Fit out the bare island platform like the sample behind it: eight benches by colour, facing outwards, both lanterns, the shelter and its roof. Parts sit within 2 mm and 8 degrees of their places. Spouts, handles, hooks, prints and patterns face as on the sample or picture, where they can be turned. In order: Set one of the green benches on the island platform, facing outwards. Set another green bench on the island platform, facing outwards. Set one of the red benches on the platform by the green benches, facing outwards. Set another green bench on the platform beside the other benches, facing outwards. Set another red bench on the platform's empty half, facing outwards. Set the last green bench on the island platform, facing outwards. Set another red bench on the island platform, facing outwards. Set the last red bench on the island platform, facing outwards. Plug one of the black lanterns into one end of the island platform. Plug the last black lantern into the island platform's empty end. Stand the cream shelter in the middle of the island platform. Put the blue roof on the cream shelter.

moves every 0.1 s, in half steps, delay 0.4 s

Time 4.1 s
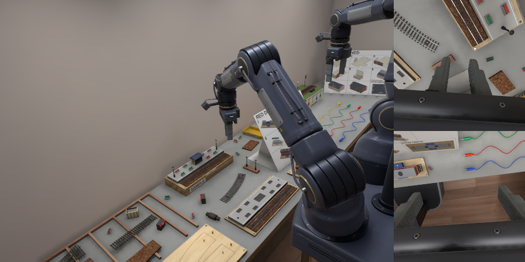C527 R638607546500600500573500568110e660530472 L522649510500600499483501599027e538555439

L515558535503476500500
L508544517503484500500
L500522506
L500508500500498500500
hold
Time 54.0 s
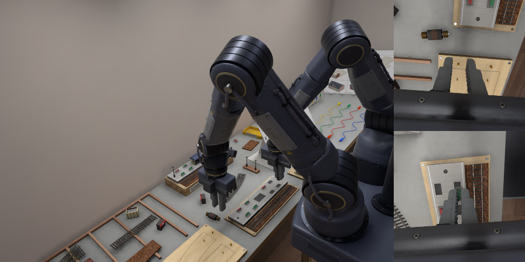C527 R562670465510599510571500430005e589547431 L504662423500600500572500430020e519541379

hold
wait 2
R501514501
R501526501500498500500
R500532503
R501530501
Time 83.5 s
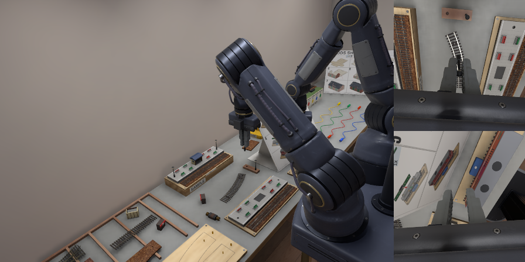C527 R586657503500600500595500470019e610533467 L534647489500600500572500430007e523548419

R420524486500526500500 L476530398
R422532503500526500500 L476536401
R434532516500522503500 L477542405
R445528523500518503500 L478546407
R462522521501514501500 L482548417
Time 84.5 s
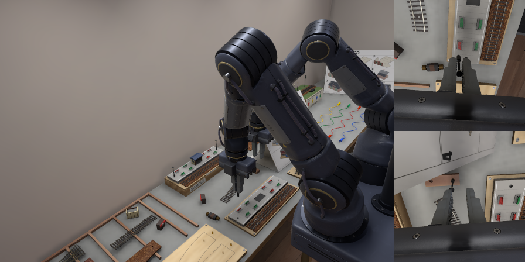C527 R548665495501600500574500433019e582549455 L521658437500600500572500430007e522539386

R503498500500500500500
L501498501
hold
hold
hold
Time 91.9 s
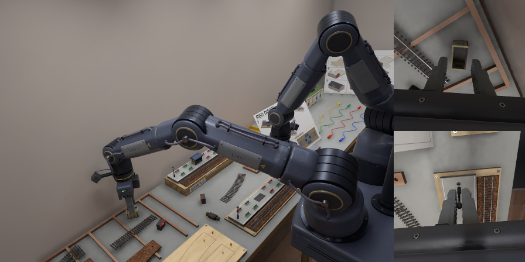C527 R563669474500600500572500430007e590543446 L428674445500600500482500598034e493586413

R503510500
hold
hold
hold
hold
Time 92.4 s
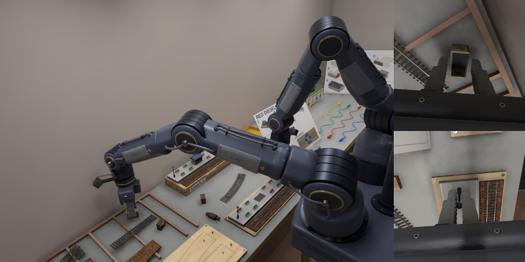C527 R563675474500600500572500430007e586546448 L428680445500600500482500598034e492589414

hold
L501496499
hold
hold
hold
R503500500
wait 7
R503498500500500500512 L504498499500500500487
hold
hold
hold
hold
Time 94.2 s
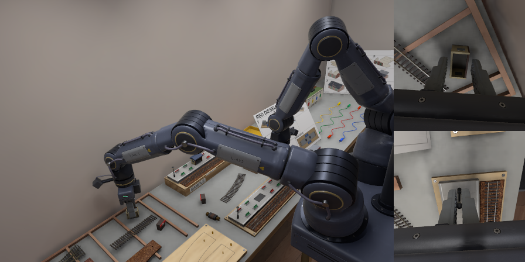C527 R563675474500600500572500430007e586546448 L427680445500600500482500598034e492588413

hold
R501498499 L503496500
R501482499 L503484500
R501462501 L506468500500502500500
R506434513 L517450501500510500500
R510412529500500500539 L533438500500518500500
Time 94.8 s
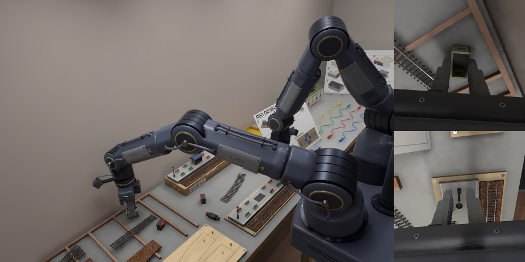C527 R563675474500600500572500430019e586546448 L428680445500600500482500598023e492588413

R514398549 L554438503500530500500
R516394566 L571444504500542500500
R519398577500502500500 L582458504500550500500
R517402584 L585466505500554500500
R516406593 L589474503500558500500
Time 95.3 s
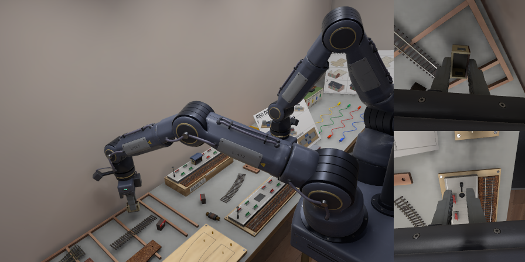C527 R564663477500600500572500430019e595539445 L431672445500600500488500599023e494580412

R516416599501502499500 L589478503500558500500
R516422607 L592482503499558499500
R515432613 L593486505499556499500
R515446618 L592490503500556500500
R515456624500502500500 L593492505500558500500
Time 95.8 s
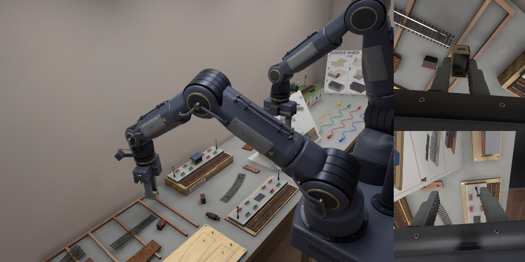C527 R568637496500600500571500430058e610531451 L450661446500600500531500595023e504560407

R516474623 L590494505500556500500
R516490628 L593496505499556499500
R516510625 L589498503499556499500
R517526624501502501500 L590500505500556500500
R521544619 L592500503500556500500
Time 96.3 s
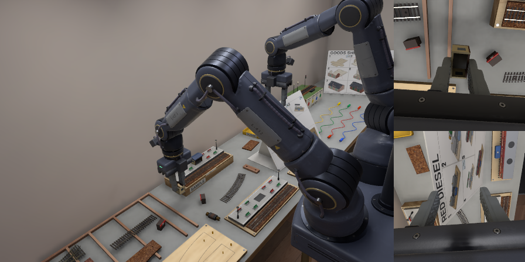C527 R571621526501600500570499429058e610532465 L473658447499600500574500567023e512549401

R524558613e471570591 L595502504499556499500
R527572602 L591504502499556499500
R529584595503502500500 L592508503501558499500
R532594584 L592508503501558499500
R533600573501502501500 L589510503500556500500
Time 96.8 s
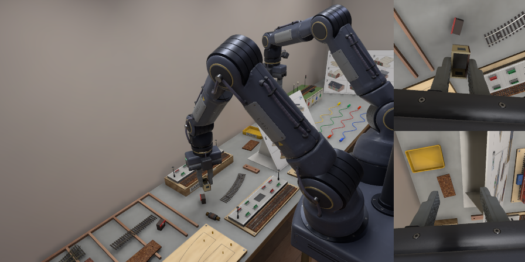C527 R575624558501600499569499428058e602544488 L497658449499600500598501522023e519543399

R536606561 L589512503500556500500
R540610553 L588516505500554500500
R537602542503502500500 L579518501499550499500
R535594533 L571520501499546499500
R526568520 L548520500500534500500
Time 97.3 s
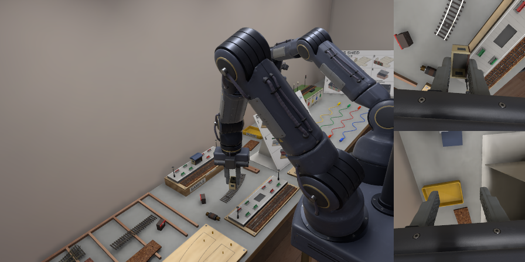C527 R583646582500600499568499427058e599564509 L520660450500600500596500471023e523540400

R519546510 L530518500501524499500
R510522502 L514512498
hold
L500500497500500500500
hold
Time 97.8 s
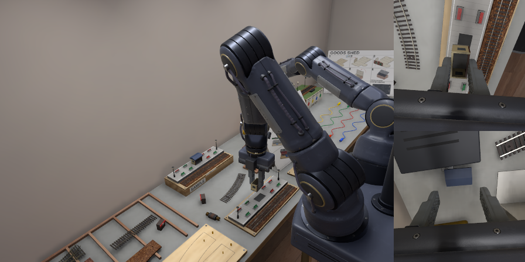C527 R592671593501600500567499426058e602581521 L539665451500600500575500434023e526541409

hold
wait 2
R499498496 L499500499
hold
hold
L500500497
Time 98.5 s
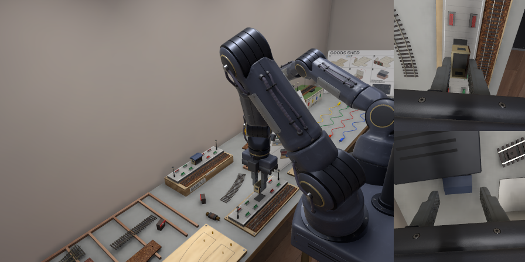C527 R593674593500600500567500426058e603583522 L541667451500600500571500430023e525542411

hold
R500504500 L500506497
R499516501 L500518497
R499528501 L502530496
R499530501 L502532496
R500526500 L500528497
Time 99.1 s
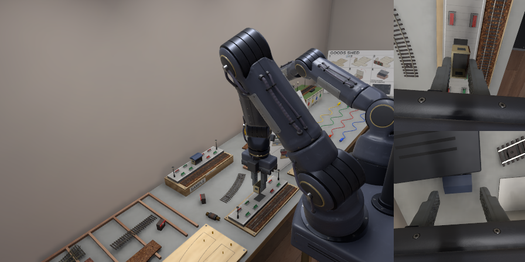C527 R593674593500600500567500426058e603583522 L540667451500600500572500430023e525542411

R500520497 L500520497
R500512497 L500514497
R500508497 L500512497
L500510497
R500500497
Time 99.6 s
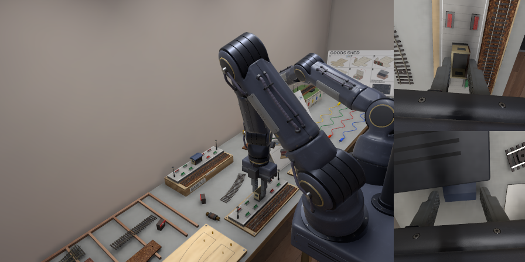C527 R593681594500600500567500426058e602588523 L541674450500600500572499430023e525546418

hold
hold
hold
L500504497500498500509
R500498497500500500486 L500502497
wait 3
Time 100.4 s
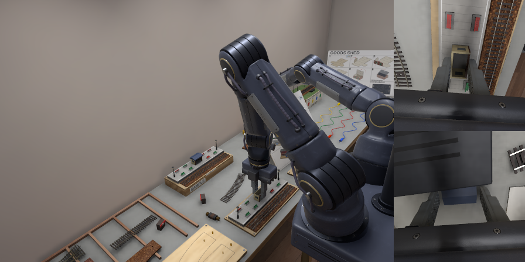C527 R593683594500600500567500426058e602589524 L541676450500600500571500430023e525547420

hold
hold
R501494499 L500496500
R501476499 L500482500
R495454494500498500500e493478490 L497464497
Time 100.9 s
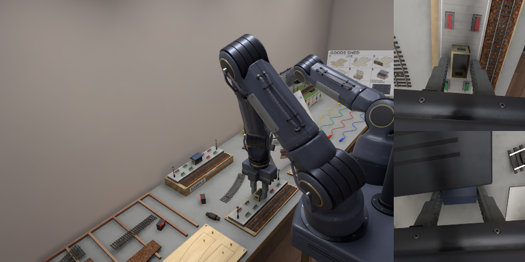C527 R593683594500600500567500426047e602589524 L541676450500600500572500431032e525547420

R473442470500490500500e477456472 L482446483
R451438445500480500500 L465438470501502501497
R430436423500464500500 L446438457
R425438417500454500500 L438446449500500500500
R420438411500444500500 L428448444
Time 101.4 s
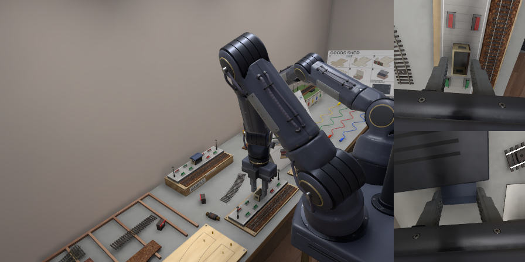C527 R592679593500600500568500427047e602586523 L540673450500600500572500431032e525545417

R421440409500440500500 L425454441
R421442409500438500500 L422458441
R421446409499438499500 L424464442
R423448408499440499500e485462441 L431474447
R424452407499440499500e486466443 L439486453
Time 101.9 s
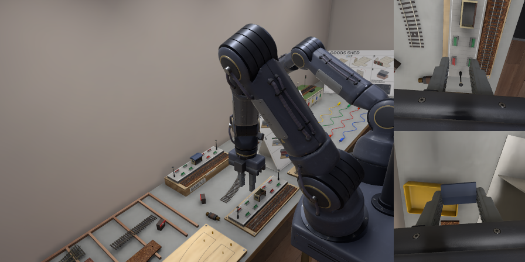C527 R576664576500600500588500452047e595568508 L527658440500600500572500430029e524538391

R423454402499438501500e492466443 L455500465
R426460397499438501500 L474510477
R432468394500440500500 L491510490
R435474386500440500500
R446486380500444500500
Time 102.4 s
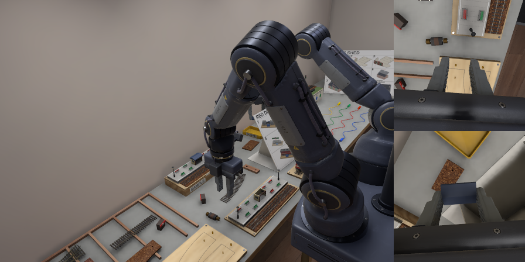C527 R555650552501600501600499506047e591555492 L508650426500600500572500431029e529535376

R456498376499452499500
R467510374500464500500
R478518374499476501500
R491528371499488501500
R504534373
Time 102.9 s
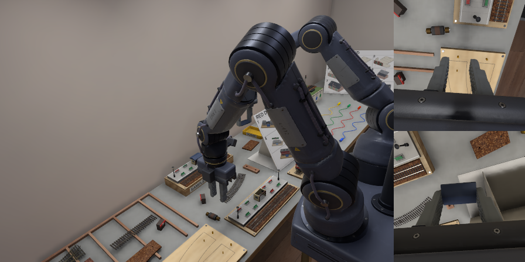C527 R538643524500600501583499556047e591547478 L504652423500600500572500430029e528536375

R514542375e494494433
R519544378e494498433
R523546382500500500500e495500437
R527546384e496502439
R530542395e497504443
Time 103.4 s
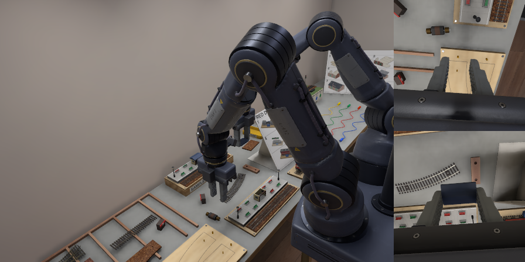C527 R532647495500600500570500571047e590543464 L504652423500600500572500430029e528536375

R527536411e497506452
R522528432e496506463
R517520453e499506474
R510510478e498504489
Re499502496
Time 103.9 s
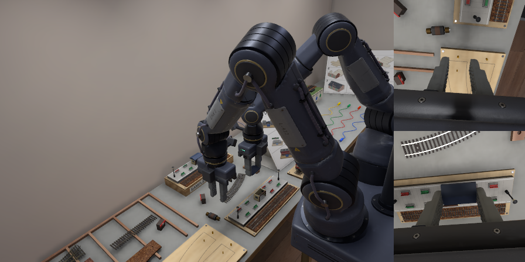C527 R538660461500600501570499571047e589543446 L504652423500600500572500430029e528536375

hold
R503498500
hold
hold
hold
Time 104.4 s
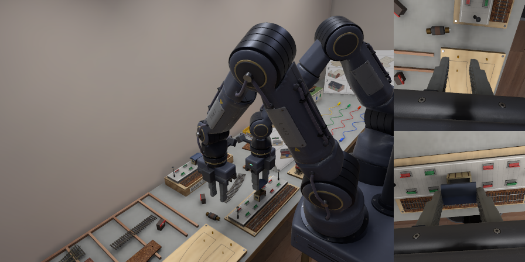C527 R541665450500600501570500571047e589544440 L504652423500600500572500430029e528536375

R504500502 L504498502
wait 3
R500510500500498500500
R500524500
R501530501
R503528500
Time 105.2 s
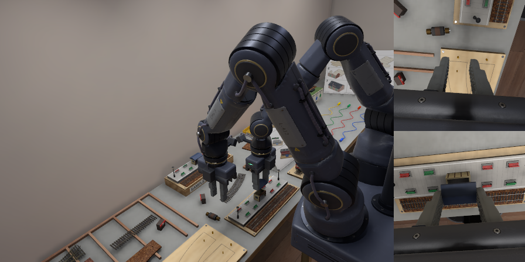C527 R542665450500600500570500571047e589544440 L504652423500600500572500430029e528536375

R503522500
R501516499
R501510499
R503506500
R503502500
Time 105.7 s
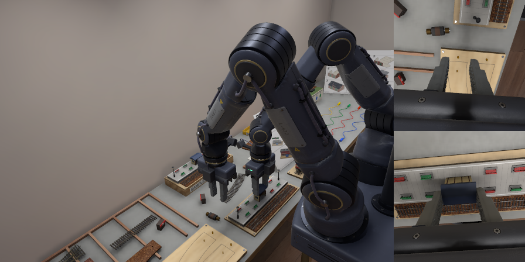C527 R542671450500600500570499572047e585547441 L504652423500600500572500430029e528536375

R503500500500498500500
hold
hold
R503500500500500500509
hold
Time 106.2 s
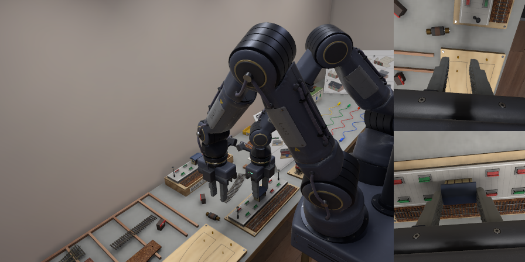C527 R541673450500600500570500572047e583549441 L504652423500600500572500430029e528536375

hold
hold
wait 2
R501494499
R503476500
R508456503
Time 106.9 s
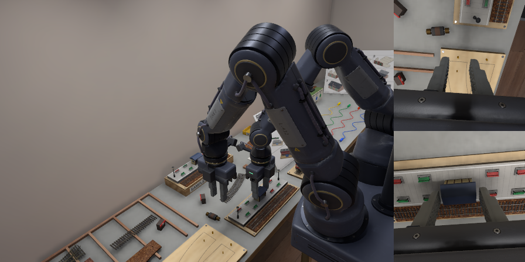C527 R542674451500600500569499572056e583549441 L504652423500600500572500430029e528536375

R523438514
R538428525500500500517
R549426528
R554430530
R556434533
R556440536
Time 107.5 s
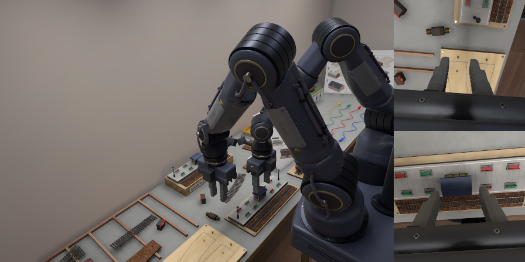C527 R543666452500600500569499572056e589544442 L504652423500600500572500430029e528536375

R548460529
R536480522
R519494510
R508498503
R503500500
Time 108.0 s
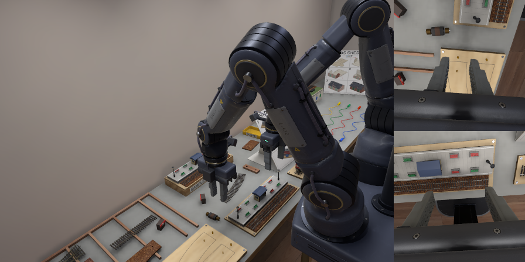C527 R556648460500600500569500572073e608532448 L504652423500600500572500430029e528536375

hold
hold
hold
hold
hold
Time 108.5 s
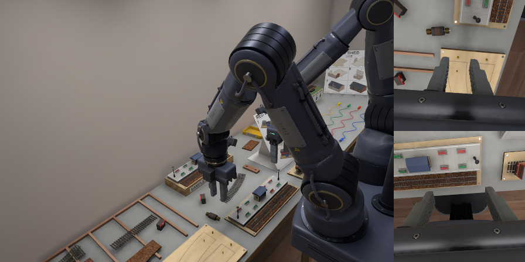C527 R561646463500600500569500572073e613530450 L504652423500600500572500430029e528536375

hold
hold
hold
hold
hold
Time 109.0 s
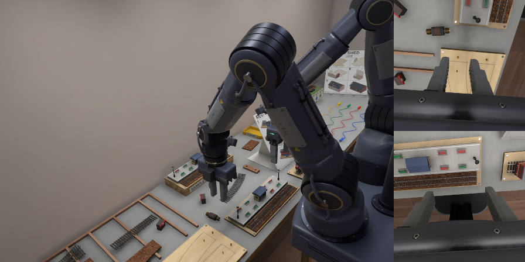C527 R561646463501600500569499572073e613530450 L504652423500600500572500430029e528536375

done
